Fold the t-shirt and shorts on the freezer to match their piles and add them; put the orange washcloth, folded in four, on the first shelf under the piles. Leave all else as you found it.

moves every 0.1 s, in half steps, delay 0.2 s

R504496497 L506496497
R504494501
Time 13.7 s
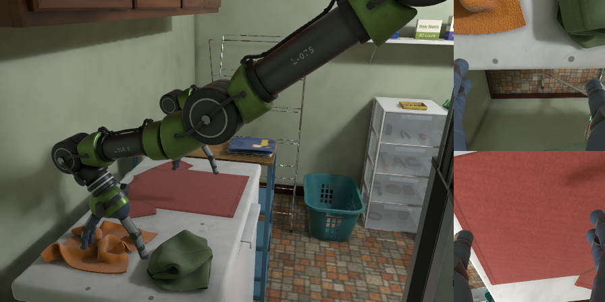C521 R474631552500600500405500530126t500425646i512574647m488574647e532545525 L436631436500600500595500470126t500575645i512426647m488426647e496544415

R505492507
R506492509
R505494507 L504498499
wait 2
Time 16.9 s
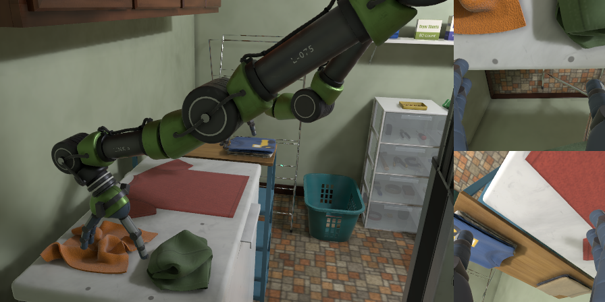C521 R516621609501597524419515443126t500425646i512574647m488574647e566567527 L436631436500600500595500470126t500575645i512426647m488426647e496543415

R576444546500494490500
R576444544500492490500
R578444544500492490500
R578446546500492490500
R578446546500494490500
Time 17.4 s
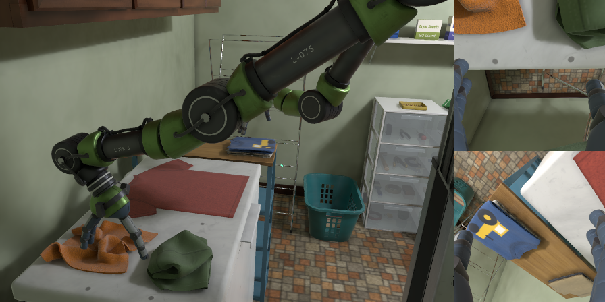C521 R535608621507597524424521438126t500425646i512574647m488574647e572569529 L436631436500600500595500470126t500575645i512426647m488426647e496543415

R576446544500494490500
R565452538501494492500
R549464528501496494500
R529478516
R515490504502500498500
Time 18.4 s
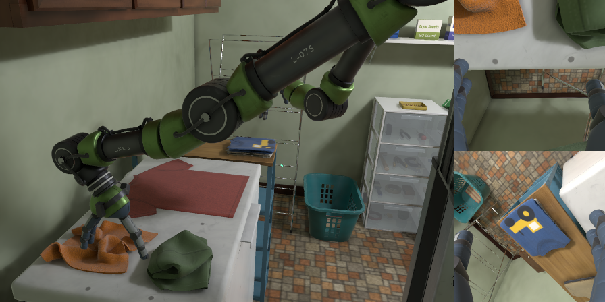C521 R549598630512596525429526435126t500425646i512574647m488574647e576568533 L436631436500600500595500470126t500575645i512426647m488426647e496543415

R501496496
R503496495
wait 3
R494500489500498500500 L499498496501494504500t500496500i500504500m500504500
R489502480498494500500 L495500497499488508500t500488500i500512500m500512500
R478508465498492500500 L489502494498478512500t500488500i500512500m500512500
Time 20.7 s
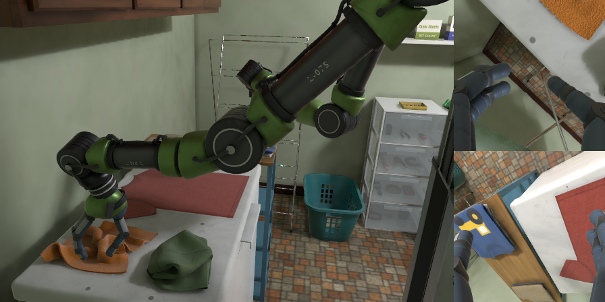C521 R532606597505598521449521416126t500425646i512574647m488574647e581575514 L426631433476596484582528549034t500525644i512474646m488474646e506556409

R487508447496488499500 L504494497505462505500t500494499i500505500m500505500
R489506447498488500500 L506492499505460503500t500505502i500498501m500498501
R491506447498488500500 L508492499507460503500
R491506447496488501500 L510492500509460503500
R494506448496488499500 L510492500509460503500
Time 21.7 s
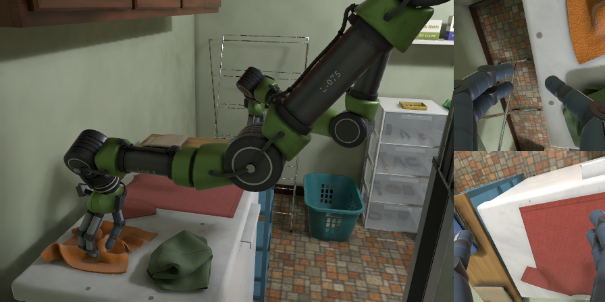C521 R527609575503598517467517407126t500425646i512574647m488574647e589578503 L429628434485597483539522589035t500527645i512475646m488475646e514562406

R500502451498488498500 L518486509513462496500
R502502451498488498500 L518486511513462496500
R502502451498488498500 L518486511515462493500
R504504451496488499500 L518484513515464493500
R504502453496488499500 L520484513517464491500
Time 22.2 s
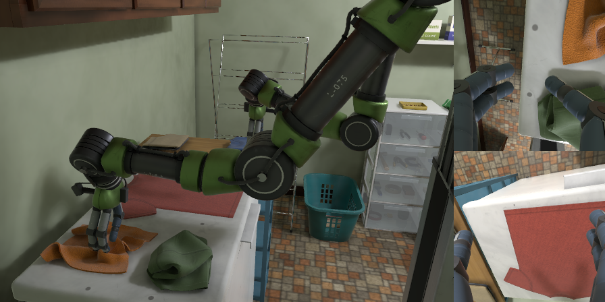C521 R527610565503599516475516405126t500425646i512574647m488574647e595578499 L433626437492599488515513598035t500527645i512475646m488475646e519565404

R507500454496488499500 L521482515517466491500
R506500463498490500500 L518484513515470493500
R505500471498492500500 L514486510511478494500
R503500483 L509492507
L505496503
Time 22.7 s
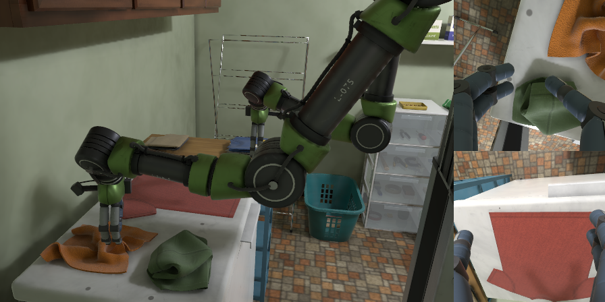C521 R528610556502599514483514403126t500425646i512574647m488574647e600578496 L436623440499600499491501600035t500527645i512475646m488475646e523568402

L502500502500498500500
hold
hold
hold
hold
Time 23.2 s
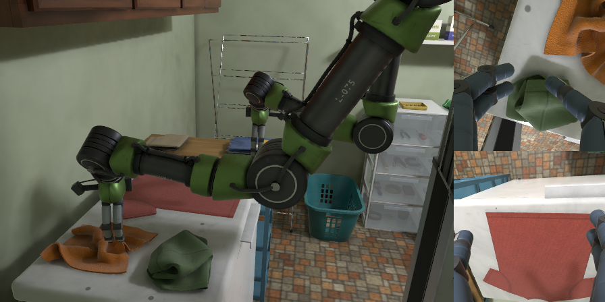C521 R528610556502599514483514402126t500425646i512574647m488574647e600578496 L437623440500600499489501599035t500527645i512475646m488475646e523568402

R504500499 L504498497
L504496497
hold
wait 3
B502495498
B505487493
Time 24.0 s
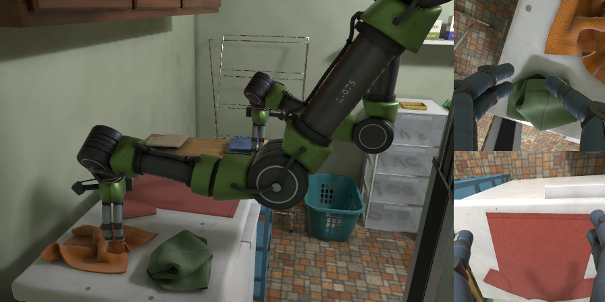C521 R528610556502599514483514402126t500425646i512574647m488574647e600578496 L437622440500600499489501599035t500527645i512475646m488475646e523568402

B508477488
B511467483
B515458479
L505498507 B517451474
B519445471
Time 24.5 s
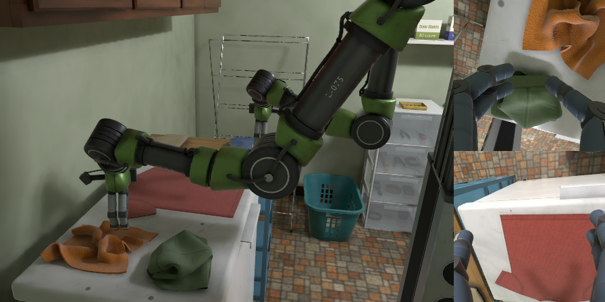C521 R533610572503599514479514403126t500425646i512574647m488574647e603578510 L437622461500600500493500600035t500527645i512475646m488475646e521568420

B520439468
B522435467
B522433465
B523432465
L502498502 B522432464
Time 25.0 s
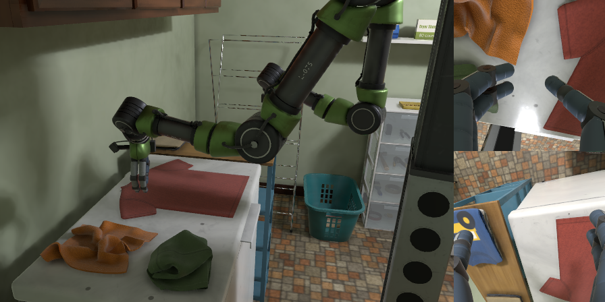C521 R551610617505599513467514407126t500425646i512574647m488574647e611578543 L442622519500600500506500600035t500527645i512475646m488475646e520568462

B522434466
R504498499 B521438467
B520443470
B518448473
B515456477
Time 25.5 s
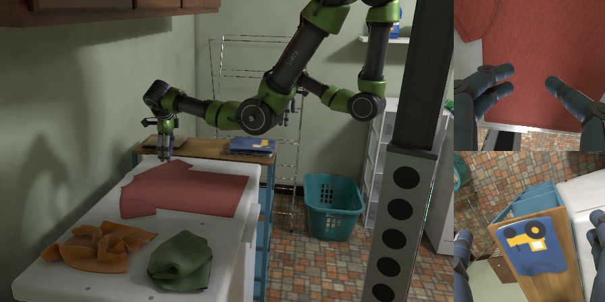C521 R572610654506599512457513411126t500425646i512574647m488574647e624578576 L452622568500600499517501599035t500527645i512475646m488475646e524568507

B512464481
B509473486
B507482491
hold
hold
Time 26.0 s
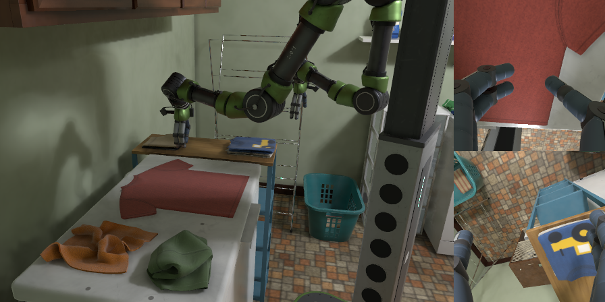C521 R585610674506599512451513414126t500425646i512574647m488574647e633578592 L460622596500600499523501597035t500527645i512475646m488475646e528568530

hold
hold
hold
hold
R490506502499502506500t500503500i500497500m500497500
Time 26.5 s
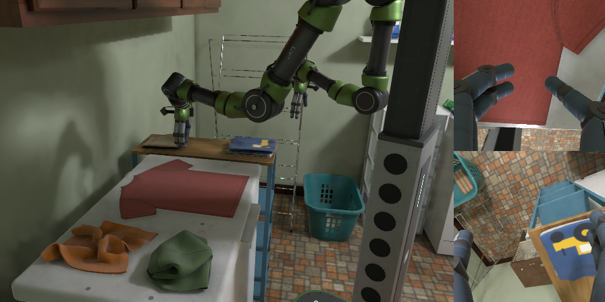C521 R585610673507599512451514414126t500425646i512574647m488574647e633578593 L460622595500600500523500597035t500527645i512475646m488475646e528568530

R473508496500506514500t500512500i500489500m500489500
R448514490500512524500i500488500m500488500
R431518487499516533500t500511499i500489499m500489499
R421520487498518537500t500510499i500490499m500490499
R421520487498518537500t500511500i500489500m500489500
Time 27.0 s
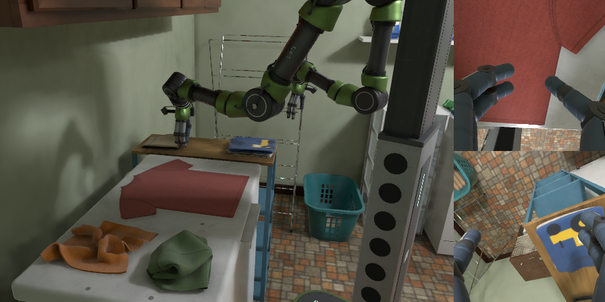C521 R577613672496599512445507417107t500437646i512561647m488561647e632578594 L460622595500600499523501597035t500527645i512475646m488475646e528568530

R422518484496520537500t500512500i500488500m500488500
R424518484494520537500t500513500i500487500m500487500
R426514482494522535500t500512500i500488500m500488500
R428514481494522535500t500512500i500488500m500488500
R430510479491524534500t500512500i500488500m500488500
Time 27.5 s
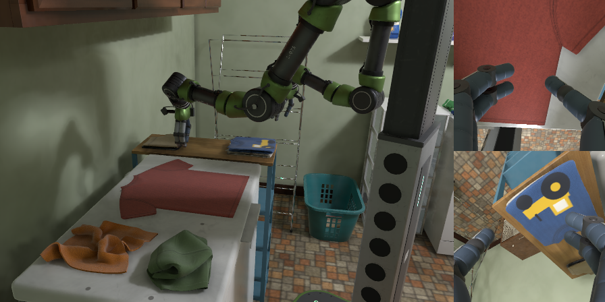C521 R559617669471595511434488426072t500455645i512544646m488544646e629578596 L460622595500600499523501597035t500527645i512475646m488475646e528568530

R432510479489524534500t500512500i500488500m500488500
R434508480489526532500t500512500i500488500m500488500
R436508480489526530500t500503500i500498500m500498500
R440506479486528529500t500511497i500491498m500491498
R442506479486528529500t500502500i500498500m500498500
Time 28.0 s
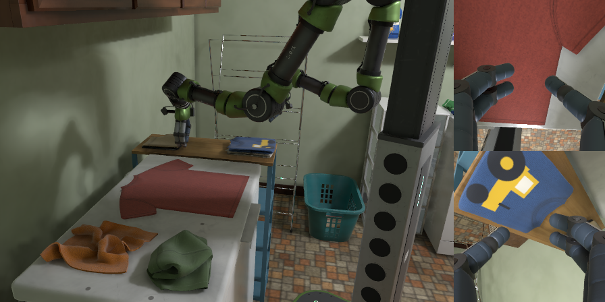C521 R543619665451586512426466441041t500471646i512528647m488528647e627578597 L460622595500600499523501597035t500527645i512475646m488475646e528568530

R444506477484528527500t500511497i500491498m500491498
R446506476484528527500t500500501i500499501m500499501
R449504476484528525500t500506499i500495499m500495499
R454504477481530523500t500496502i500501501m500501501
R456504477481530521500t500497501
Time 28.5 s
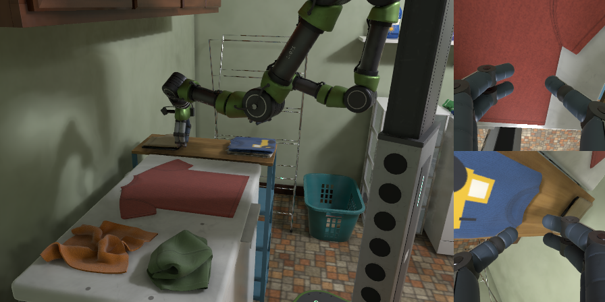C521 R529621660436575516425444465027t500479644i512522646m488522646e625578598 L460622595500600499523501597035t500527645i512475646m488475646e528568530

R458506476481532519500i500502501m500502501
R460508476481532519500
R464508476479532518500
R466508475478532516500
R468508475478532514500
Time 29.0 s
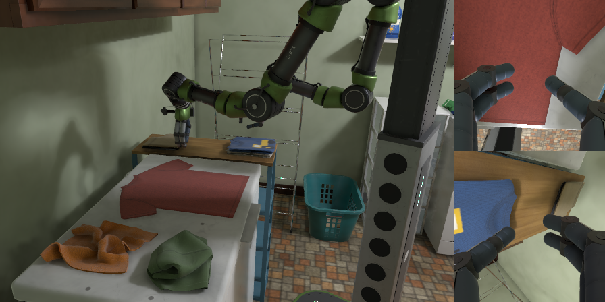C521 R520622655431569521428431490032t500475645i512524647m488524647e622578599 L460622595500600499523501597035t500527645i512475646m488475646e528568530

R470510475478532514500
R473512474478532512500
R475512474477532510500
R477512471477532508500
R479512471477534508500
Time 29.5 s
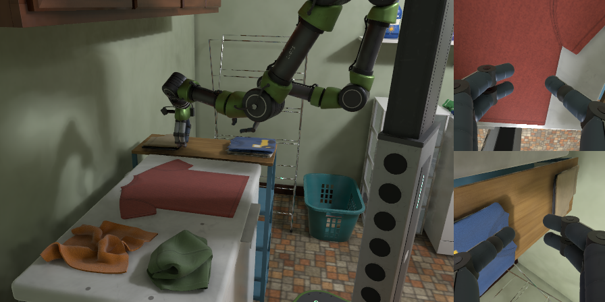C521 R514625650430566527436425519032t500475645i512524647m488524647e619578600 L460622595500600499523501597035t500527645i512475646m488475646e528568530

R483514470475534506500
R485516468474534504500
R489516467474532502500
R488518465476532502500
R490518465476532500500
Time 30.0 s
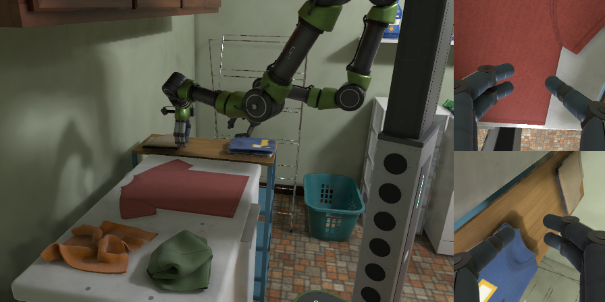C521 R509628644435569532448429548032t500475645i512524647m488524647e616577600 L460622595500600499523501597035t500527645i512475646m488475646e528568530

R492518465475532498500
R496518462475532496500
R498518460475532496500
R499520458475532494500
R499518458475532494500
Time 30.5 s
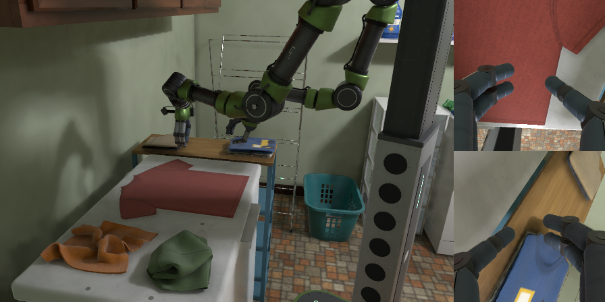C521 R508633636445576534462441571032t500475645i512524647m488524647e613577601 L460622595500600499523501597035t500527645i512475646m488475646e528568530

R501518455474532492500
R505518455474532490500
R506518452474532488500
R508516450474530488500
R508516448474530488500
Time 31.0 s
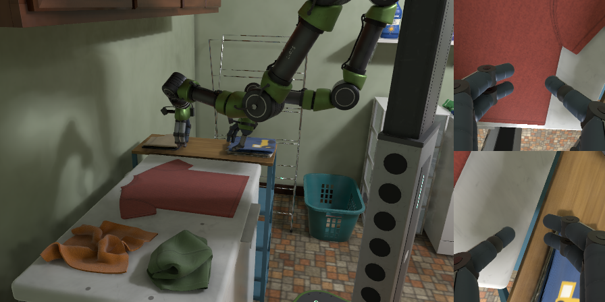C521 R508637626459586530478458588032t500475645i512524647m488524647e610576600 L460622595500600499523501597035t500527645i512475646m488475646e528568530

R510514448475530486500
R512514447475530484500
R513512445475528482500
R513512443475528482500
R515508443477528481500
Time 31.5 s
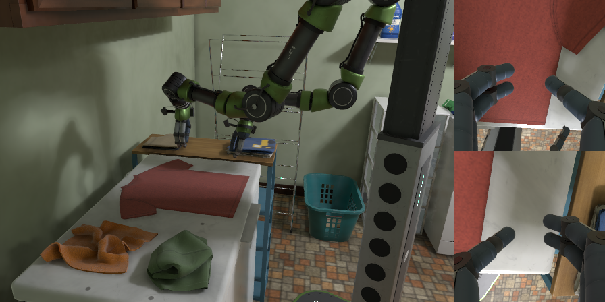C521 R511641613477595519498480598032t500475645i512524647m488524647e608575600 L460622595500600499523501597035t500527645i512475646m488475646e528568530

R515506441476528480500
R517504441476526480500
R517502441476526480500
R516502451481522481500
R514502461485516484500
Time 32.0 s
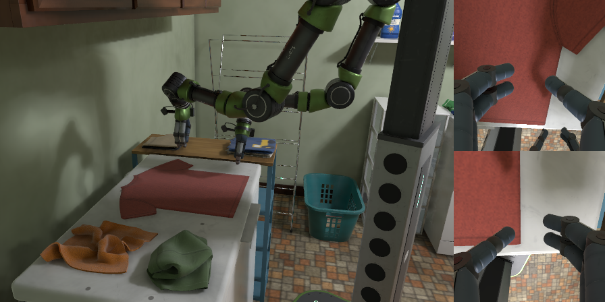C521 R514643602493600507515494599032t500475645i512524647m488524647e605575599 L460622595500600499523501597035t500527645i512475646m488475646e528568530

R508500476491510491500
hold
hold
hold
hold
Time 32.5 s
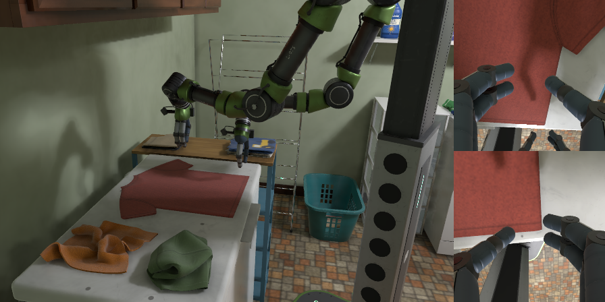C521 R515643596500600500522500597032t500475645i512524647m488524647e604574599 L460622595500600499523501597035t500527645i512475646m488475646e528568530

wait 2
Re498510500 Le496508503
Re500518500 L502496500e496516503
Re500526500 Le496524503
Re500530500 Le496526503
Re500534500 Le494530503
Re500538500 Le494536503
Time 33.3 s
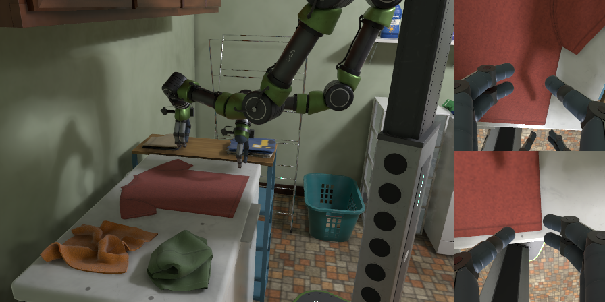C521 R515643596500600500522500597032t500475645i512524647m488524647e604578599 L460622595500600500523501597035t500527645i512475646m488475646e528572530

R502496500e498542500 Le493538505
Re498546500 Le493542505
Re496548501 Le491544506
Re496550501 Le491544508
Re494550501 Le489544508
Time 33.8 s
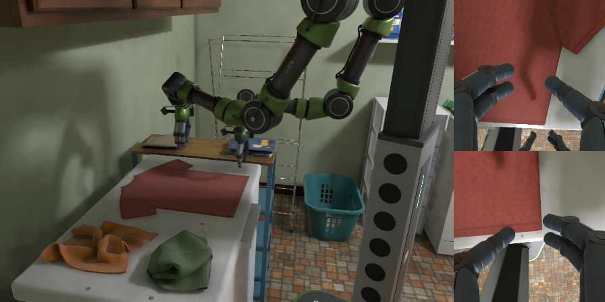C521 R515643596500600500522500597032t500475645i512524647m488524647e605588599 L460622595500600500523501597035t500527645i512475646m488475646e527581531

Re492550501 Le487544508
Re492550501 Le487544508
Re490550502 Le487544508
R502500500e490550502 Le485542510
Re488548502 Le485542510
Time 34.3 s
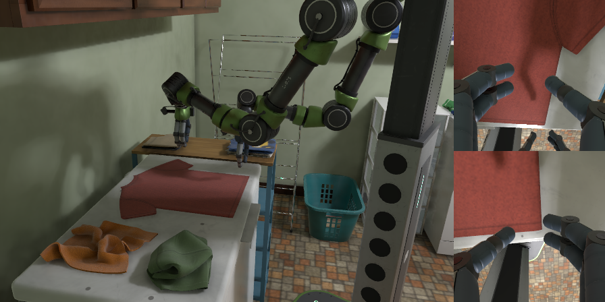C521 R515643596500600500522500597032t500475645i512524647m488524647e604599599 L460622595500600500523500597035t500527645i512475646m488475646e525591532

Re486548502 Le485540510
Re486546502 Le485538510
Re486540502 Le485534510
Re488534502 Le487530508
Re488528502 L502500500e489524508
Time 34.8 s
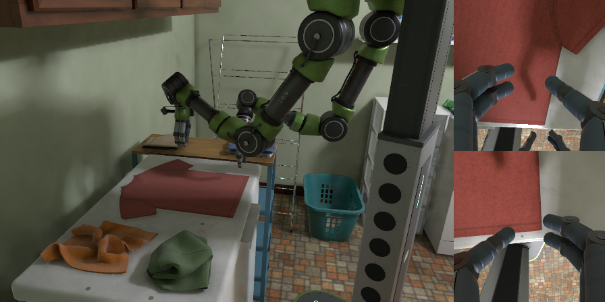C521 R515643596500600500522500597032t500475645i512524647m488524647e602609599 L460622595500600500523500597035t500527645i512475646m488475646e523600534

R502500500e490522502 Le491518506
Re492518501
hold
hold
hold
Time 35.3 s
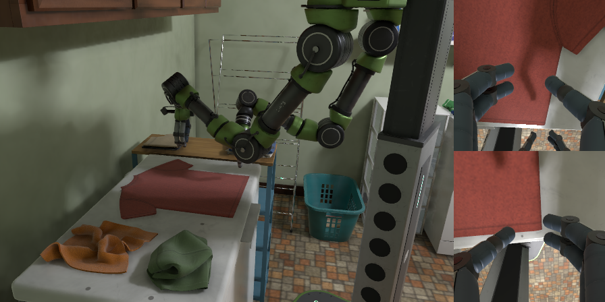C521 R515643596500600500522500597032t500475645i512524647m488524647e600614599 L460622595500600500523501597035t500527645i512475646m488475646e521604535

hold
L498508514t500498500i500501500m500501500
L493516532t500496499i500502500m500502500
L485530557t500499500i500501500m500501500
L479538572t500495499i500503500m500503500
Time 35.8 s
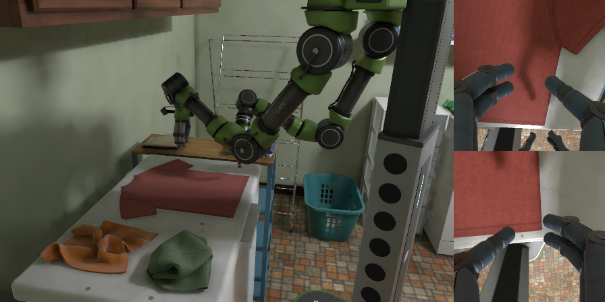C521 R515643596500600500522500597032t500475645i512524647m488524647e600614599 L459623597500600499523501597033t500525645i512476646m488476646e520603536

L477544583t500501501i500500501m500500501
L476544587
L476544587502498502500i500499500m500499500
R504500499 L476546587t500501500
L476546587
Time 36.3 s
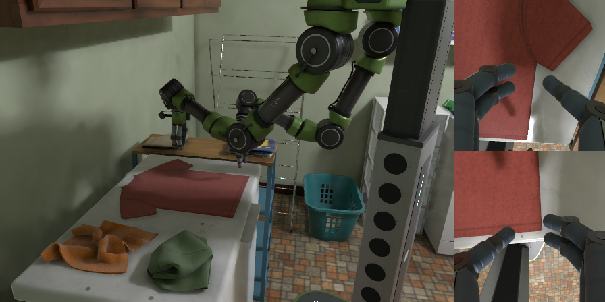C521 R515643596500600500522500597032t500475645i512524647m488524647e600614599 L454633615500600499523501597031t500525646i512476647m488476647e515596545

L475544585
L479536572
L485528555
L493514532
L498504514
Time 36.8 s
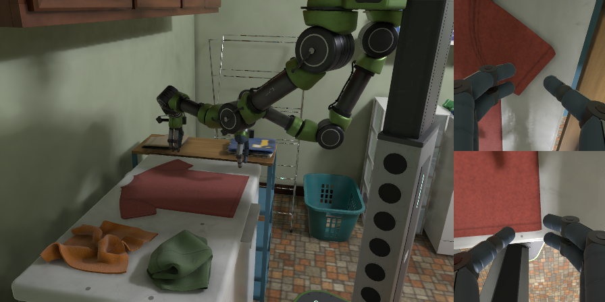C521 R515643596500600500522500597032t500475645i512524647m488524647e600614599 L448643633500600499522501597032t500525646i512476646m488476646e509583557

hold
hold
hold
R502506498 L502506498
R501516496t500504499i500496499m500496499 L501516496
